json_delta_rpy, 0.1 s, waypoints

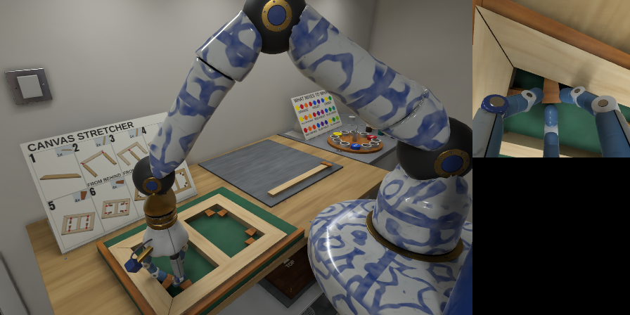R 394 342 833, 2 -3 -100, 99 -12 2, 19, tips 0 -20 146, 17 10 147, -11 6 144. Base. Camera -52 533 1325, 69 -59 -42, -66 -75 -2

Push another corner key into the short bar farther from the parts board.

{"arm": {"position": {"x": -0.9, "y": 0.6, "z": -0.7}, "rotation": {"roll": -0.3, "pitch": -0.1, "yaw": 0.9}, "grip": 0.03, "thumb": {"thumb_x": 0.0, "thumb_y": 3.1, "thumb_z": -0.9}, "index": {"index_x": -2.0, "index_y": -4.0, "index_z": -1.0}, "middle": {"middle_x": 0.3, "middle_y": -0.1, "middle_z": -0.1}}, "base": {"forward": 0.6, "left": -0.5, "turn_left": 0.0}}
